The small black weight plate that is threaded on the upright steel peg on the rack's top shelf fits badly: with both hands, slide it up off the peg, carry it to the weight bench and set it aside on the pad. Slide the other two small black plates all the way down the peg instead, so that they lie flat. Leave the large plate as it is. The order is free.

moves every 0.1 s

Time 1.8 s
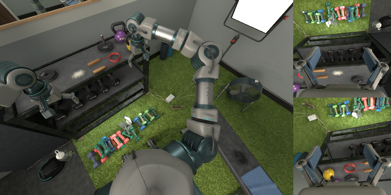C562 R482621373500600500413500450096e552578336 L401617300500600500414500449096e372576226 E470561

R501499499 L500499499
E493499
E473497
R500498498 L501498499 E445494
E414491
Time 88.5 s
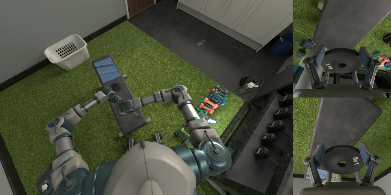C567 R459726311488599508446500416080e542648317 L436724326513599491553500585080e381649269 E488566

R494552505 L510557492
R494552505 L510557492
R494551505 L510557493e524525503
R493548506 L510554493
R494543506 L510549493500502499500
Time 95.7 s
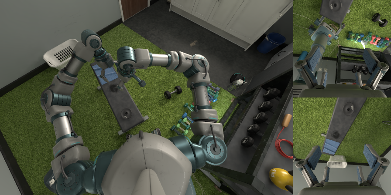C567 R466636331484598511444500417096e550605333 L445636344517598489556499583096e390619294 E488566

B502488453
B502486444
B502484436
B503483430
B503482425
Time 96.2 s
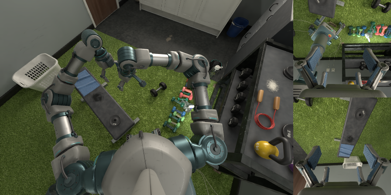C567 R466636331484598511444500417096e547605333 L445636344516598489557500582096e388619292 E488566

B503482422
B503481421
B503481422
B502482424
B502483428
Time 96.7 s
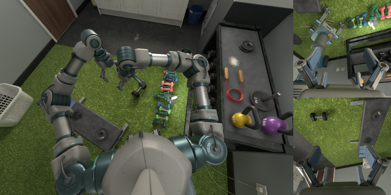C567 R465636330484598511444500417096e546605333 L444636344516598489557500582096e387619291 E488566

B503484433
B503485441
B502488449
B501490459
B501493470
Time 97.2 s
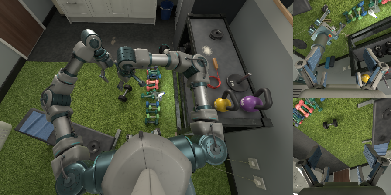C567 R465636330483598511444500417096e547605332 L443636344516598489557500582096e387619293 E488566

B501495481
B501498491
B500500491
B498500479
B497499464
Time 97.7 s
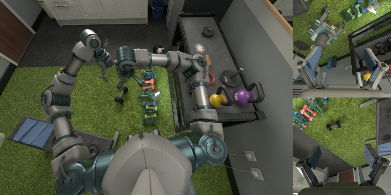C567 R465636330484598511444500417096e549605333 L444636344517598489556499583096e389619293 E488566

B496499451
R504498500 B496498441
B495498433
B495499429
B495499429
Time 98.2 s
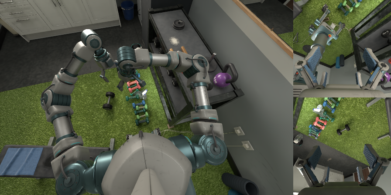C567 R465636331484598511444500417096e546605333 L444636344516598489557500582096e387619292 E488566

B495499432
B495499440
B496499450
B497499463
B499500478
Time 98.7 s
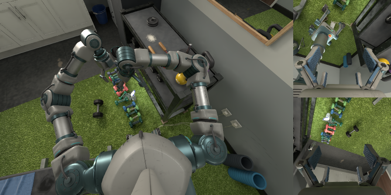C567 R465636331484598511444500417096e548605332 L443636344516598489557500582096e388619294 E488566

hold
hold
hold
hold
hold
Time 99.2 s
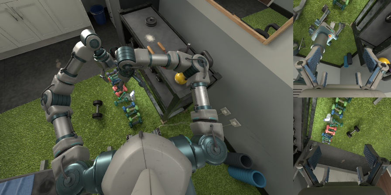C567 R465636331484598511444500417096e550605332 L444636344517598489557500582096e389619295 E488566

hold
hold
B500500494
B499500483
B498499469
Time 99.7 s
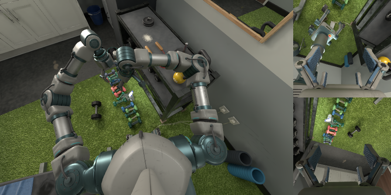C567 R465636331484598511444500417096e549605333 L444636344517598489556499583096e389619294 E488566

B497498456
B496498445
B496498436
B495498430
B495497427
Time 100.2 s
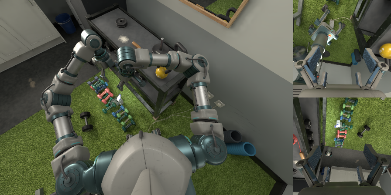C567 R465636331484598511444500417096e550605332 L444636344517598489557500582096e390619295 E488566

B495497426
B495498430
B496498436
B497498444
B497499454
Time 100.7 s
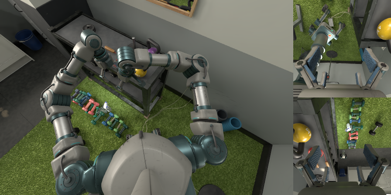C567 R465636331484598511444500417096e549605332 L443636344516598489557500582096e389619295 E488566

B497499467
B499499482
B500500492
B501503489
B502507477
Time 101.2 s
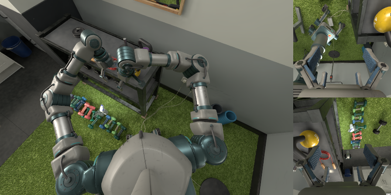C567 R465636331484598511444500417096e548605332 L443636344516598489556500583096e388619294 E488566

B504510464
B506513452
B507515442
B507517434
B508519428
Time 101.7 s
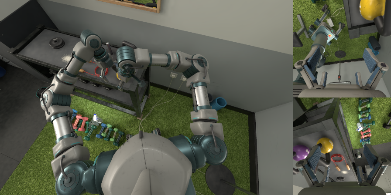C567 R465636331484598511444500417096e547605333 L444636344516598489557500583096e389619292 E488566

B509520425
B509520424
B508519426
B508518430
B507516437
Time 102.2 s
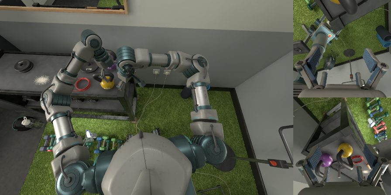C567 R465636331484598511444500417096e548605333 L444636344517598489557500582096e389619292 E488566

B506514447
B505511458
B503508470
B502505483
B501504493
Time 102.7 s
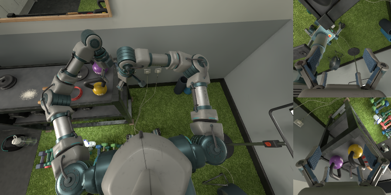C567 R465636331484598511444500417096e550605332 L444636344516598489557500582096e390619295 E488566

B501512494
B501527488
B503542481
B504552476
B505558474
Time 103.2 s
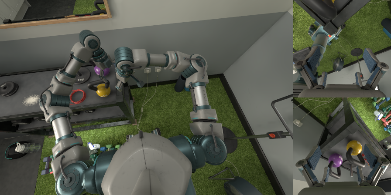C567 R462636330483598511445500417096e546604332 L441636343516598489556500583096e387619293 E488566

B505559473
B504554474
B504546477
B503534483
B502520490
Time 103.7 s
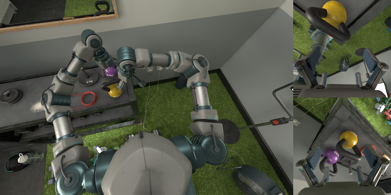C567 R467636331485598511444501417096e555605333 L446637345517598489557499582096e395619296 E488566

B501509497
B502511502
B504524506
B507540508
B509552510
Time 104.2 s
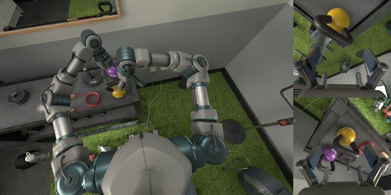C567 R462635330482598510444499417096e546605331 L441635344515598489556501583096e386619294 E488566

B510558512
B510558513
B509551512
B508541510
B506527507
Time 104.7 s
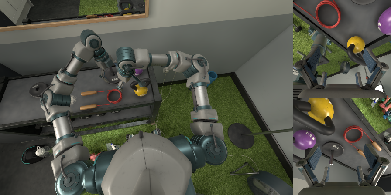C567 R467636331485598511444501417096e556605332 L445637344518598489557499582096e396619296 E488566

B503512503
hold
hold
hold
hold
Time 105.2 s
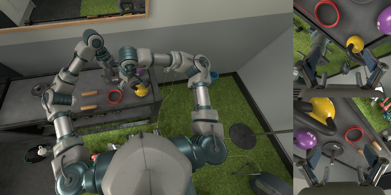C567 R466636331483598511444500417096e551605332 L445636344516598489557500582096e390619296 E488566

hold
hold
hold
hold
hold
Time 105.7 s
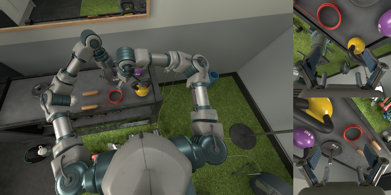C567 R465636331484598511444500417096e550605332 L444636344517598489556499583096e390619295 E488566

B500500500
L502498499 B501507498
B502520494
B503531490
B504534489
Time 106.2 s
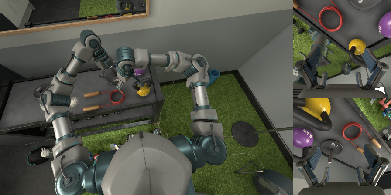C567 R463636330483598511444499417096e546605332 L441636344516598489557500583096e387619293 E488566

B503526492
hold
B500501500
B500498501
B500500500
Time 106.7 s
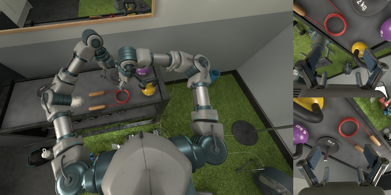C567 R467636331484598511444500417096e552605332 L446636344517598489557500582096e392619296 E488566

B500503500
B500507500
B500509500
B500510500
B500509500
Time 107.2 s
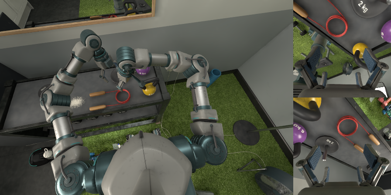C567 R465636331484598511444500417096e550605332 L443636344516598489556500583096e389619295 E488566

B500509500
B500509500
B500509500
B500509501
B500510501
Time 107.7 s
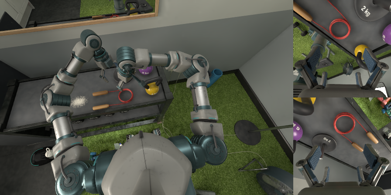C567 R465636331484598511444500417096e550605332 L443636344516598489556500583096e390619295 E488566

B500511500
B500511500
B500511500
B500510500
B500509500
